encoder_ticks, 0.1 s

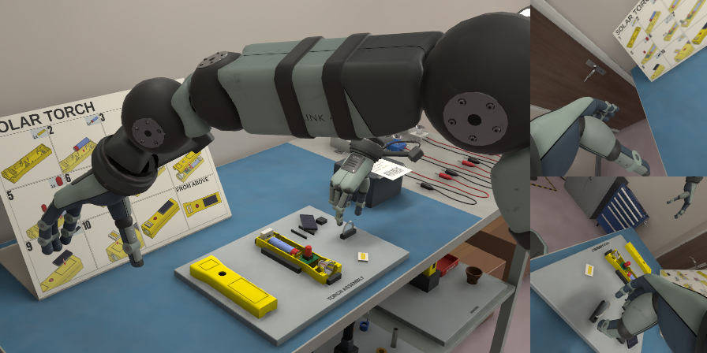R joints 146 48 0 100 3 -40 -99, 466 -329 59, -1 -1 -100, 39 92 -1, 28, tips 12 11 105, 13 67 105, 5 36 62, -8 34 55. L joints 147 10 17 80 22 -29 -14, 632 202 242, 0 0 -100, -100 0 0, 81, tips 13 10 103, 18 -89 104, 3 -89 105, -11 -90 102. Torso joints 657. Base. Camera 258 658 602, 33 -84 -43, -93 -38 3
3712,2597,2046,3184,2083,1589,917,28,12,11,105,13,67,105,5,36,62,-8,34,55,3716,2159,2236,2955,2294,1720,1885,81,13,10,103,18,-89,104,3,-89,105,-11,-90,102,657,0,0,2048

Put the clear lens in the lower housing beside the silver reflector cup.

3694,2603,2050,3183,2073,1598,913,28,13,11,105,13,68,105,5,36,63,-8,34,55,3716,2159,2236,2955,2294,1720,1885,81,13,10,103,18,-89,104,3,-89,105,-11,-90,102,657,0,0,2048
